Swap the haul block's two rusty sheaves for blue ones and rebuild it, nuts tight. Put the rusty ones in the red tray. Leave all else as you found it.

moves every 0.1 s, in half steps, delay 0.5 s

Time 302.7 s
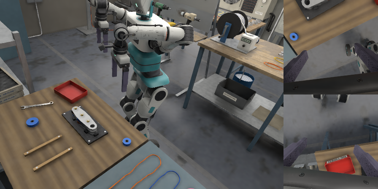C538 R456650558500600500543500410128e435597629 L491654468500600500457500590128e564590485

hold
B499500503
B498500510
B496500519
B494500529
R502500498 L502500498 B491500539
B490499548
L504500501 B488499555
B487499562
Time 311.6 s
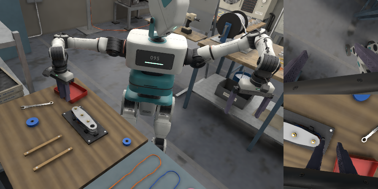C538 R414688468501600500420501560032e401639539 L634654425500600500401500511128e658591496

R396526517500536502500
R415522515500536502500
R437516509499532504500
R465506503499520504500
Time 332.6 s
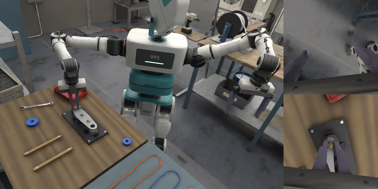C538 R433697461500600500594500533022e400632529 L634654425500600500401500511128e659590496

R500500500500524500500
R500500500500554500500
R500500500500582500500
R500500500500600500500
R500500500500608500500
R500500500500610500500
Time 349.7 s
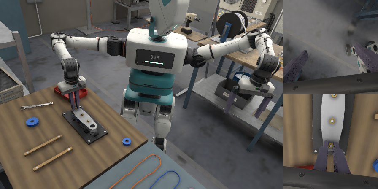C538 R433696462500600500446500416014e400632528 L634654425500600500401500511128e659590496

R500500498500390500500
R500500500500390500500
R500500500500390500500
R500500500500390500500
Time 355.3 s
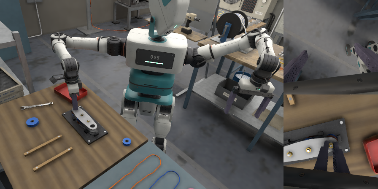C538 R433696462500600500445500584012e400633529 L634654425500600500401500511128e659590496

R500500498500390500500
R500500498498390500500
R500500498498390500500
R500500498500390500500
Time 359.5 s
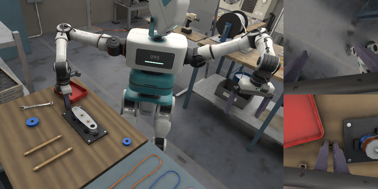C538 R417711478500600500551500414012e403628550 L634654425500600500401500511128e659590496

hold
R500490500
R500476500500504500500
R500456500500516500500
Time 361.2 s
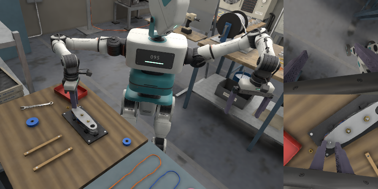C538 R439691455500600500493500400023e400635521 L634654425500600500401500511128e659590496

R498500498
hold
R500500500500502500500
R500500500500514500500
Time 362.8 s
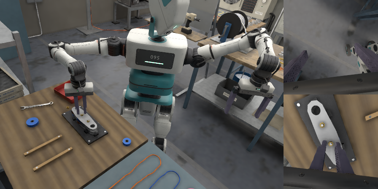C538 R444693450500600500400500499023e403638511 L634654425500600500401500511128e659590496

R500508500500544500500
R500514500500528500500
R500520502500524500500
R498516502500526500500
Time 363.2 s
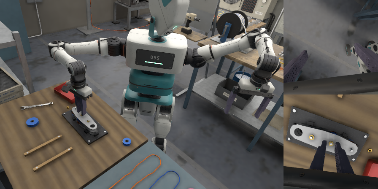C538 R444693450500600500436500577023e402637511 L634654425500600500401500511128e658590496

R498508500500524500477
R500504500500510500500
R502502500500494500500
R500500500500474500500
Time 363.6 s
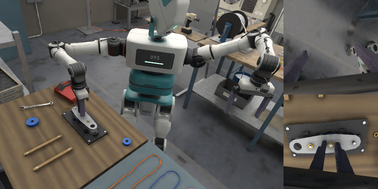C538 R444697450500600500455500589023e402638511 L634654425500600500401500511128e658590496

R500500500500454500500
R500500500500426500500
R500500500500402500500
R500500500500392500500e500496500
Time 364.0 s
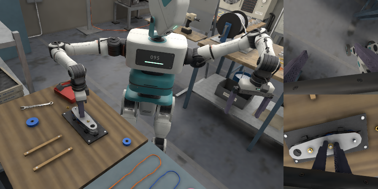C538 R444697450500600500458500591012e402638512 L634654425500600500401500511128e658590496

R500500500500392500500
R500500500500390500500
R500500500500390500500
R500500500500390500500
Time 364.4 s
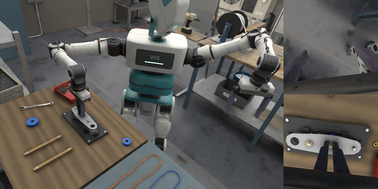C538 R444697450500600500419500559012e402639512 L634654425500600500401500511128e658590496

R498500500500390500500
R498500500500390500500e500496500
R498500500500390500500
R498500500500390500500
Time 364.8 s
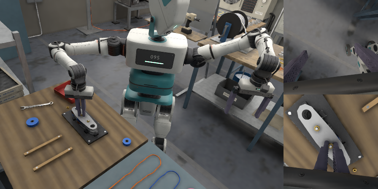C538 R444697450500600500402500480012e402638511 L634654425500600500401500511128e659590496

R498500500500392500500
R498500500500390500500
R498500500500390500500
R498500500500390500500e497494503
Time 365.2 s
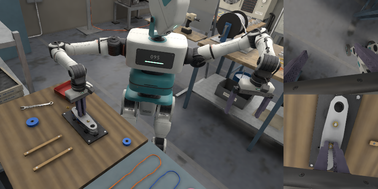C538 R444697450500600500459500409012e402638511 L634654425500600500401500511128e659590496

R498500500500390500500
R498500500500390500500
R498500498498390500500
R498500498498390500500
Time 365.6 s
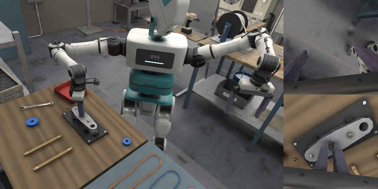C538 R444697450500600500530500404012e402639512 L634654425500600500401500511128e659590496

R498500498500390502500
R498500498500390502500
R498500498500398500510
R498500498498438500507
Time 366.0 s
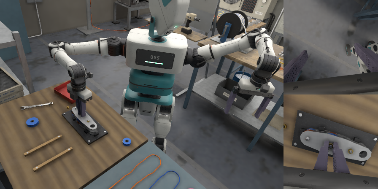C538 R444697450500600500591500458012e402638512 L634654425500600500401500511128e658590496

R500500498498478502500
hold
R500500500500500500500
hold
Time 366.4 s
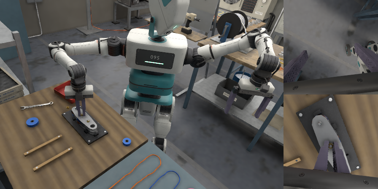C538 R444697450500600501593500537012e402639512 L634654425500600500401500511128e658590496

hold
hold
R500500500500526500500e500490498
R500500500500556500500
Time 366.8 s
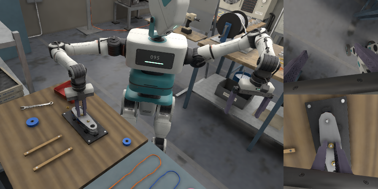C538 R444697450500600500589500546019e402639512 L634654425500600500401500511128e658590496

R500500500500582500500
R502500500500600500500
R502500500500608500500
R500500500500608498500
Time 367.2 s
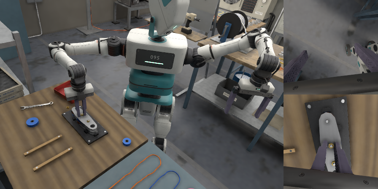C538 R444697450500600500592500539019e402638512 L634654425500600500401500511128e658590496

R500500500500610498500
R500500500500610500500
R500500500500610500500
R500500500500610500500
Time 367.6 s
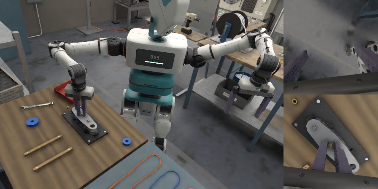C538 R444697450500600500592500460019e402638512 L634654425500600500401500511128e659590496

R500500500500610500500
R500500500500610500500e497494503
R500500500500610500500
R500500500500610500500
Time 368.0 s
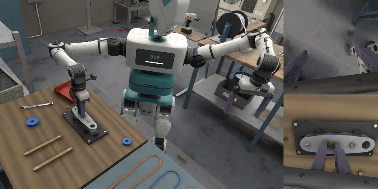C538 R444697450500600500542500409019e402638512 L634654425500600500401500511128e659590496

R500500500500610500500
R498500500500610500500
R500500500498610500500
R500500500498610500500
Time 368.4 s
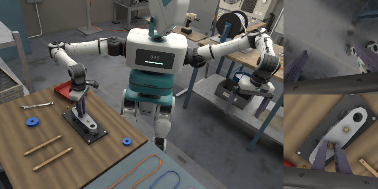C538 R444697450500600500460500408019e402638512 L634654425500600500401500511128e658590496

R500500500500610500500
R500500500500610500500e500494498
R500500500500610500500
R500500500500610500500
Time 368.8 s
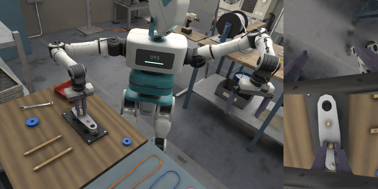C538 R444697450500600500403500478019e402638512 L634654425500600500401500511128e658590496

R500500500500610500500
R500500500500610500500
R500500500500608498500
R500500500500600500481
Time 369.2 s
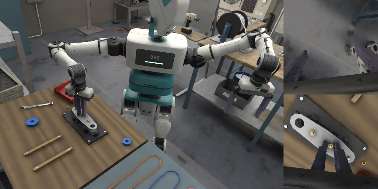C538 R444697450500600500418500557019e402638512 L634654425500600500401500511128e659590496

R500500500500560500500
R500500500500514500500
R500500500500478500500
R500500500500452500500
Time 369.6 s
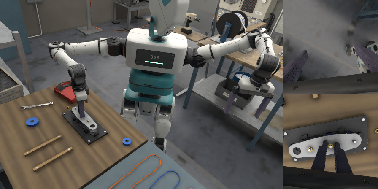C538 R444697450500600500477500597019e402638512 L634654425500600500401500511128e659590496

R500500500500424500500e500492498
R500500500500402500500
R500500500500392500500
R500500500500390500500
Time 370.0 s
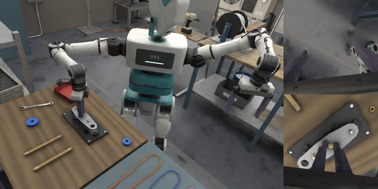C538 R444697450500600500496500600012e402639512 L634654425500600500401500511128e659590496

R500500500500390500500
R500500500500390500500
R500500500500390500500
R500500500500390500500
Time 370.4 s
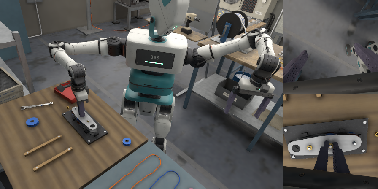C538 R444697450500600500433500575012e402638512 L634654425500600500401500511128e659590496

R500500500500390500500
R498500500500390500500e500496500
R498500500500390500500
R498500500500390500500
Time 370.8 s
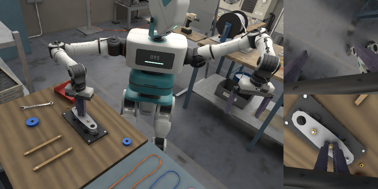C538 R444697450500600500400500501012e402638511 L634654425500600500401500511128e658590496

R498500500500390500500
R498500500500390500500
R498500500500390502500
R498500500500390502500e497494503
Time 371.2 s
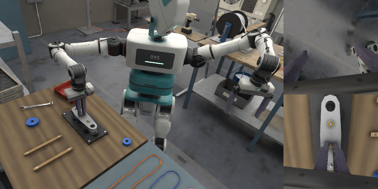C538 R444697450500600500440500420012e402638511 L634654425500600500401500511128e659590496

R498500500500392500500
R498500500500392500500
R498500500500390500500
R498500498500390500500
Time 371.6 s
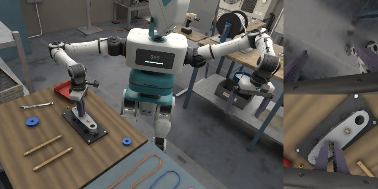C538 R444697450500600500520500402012e402639511 L634654425500600500401500511128e659590496

R498500498500390500500
R498500498498390500500
R498500498498390502500
R498500498500398502510e498494502
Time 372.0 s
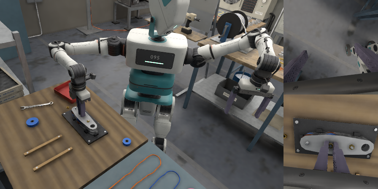C538 R444697450500600500586500448012e402638512 L634654425500600500401500511128e659590496

R500500498500436500507
hold
R500500498
R500500500500500500500
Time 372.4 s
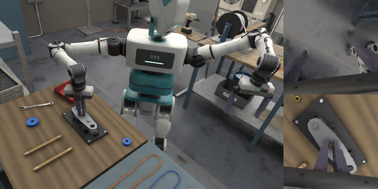C538 R444697450500600500596500528012e402638512 L634654425500600500401500511128e659590496

hold
hold
hold
hold
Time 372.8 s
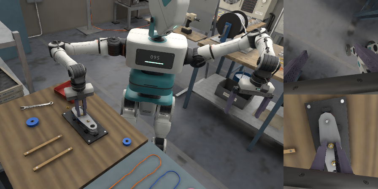C538 R444697450500600500589500545019e402638512 L634654425500600500401500511128e659590496

hold
R500500500500526500500
R500500500500554500500
R500500500500580500500
R500500500500600500500
R500500500500608500500
R500500500500610500500
R500500500500610500500
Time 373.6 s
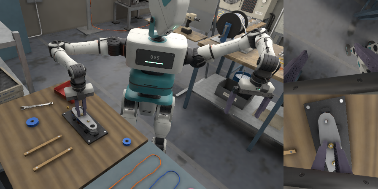C538 R444697450500600500594500533019e402638512 L634654425500600500401500511128e658590496

R500500500500610500500
R500500500500610500500e497494503
R500500500500610500500
R500500500500610500500
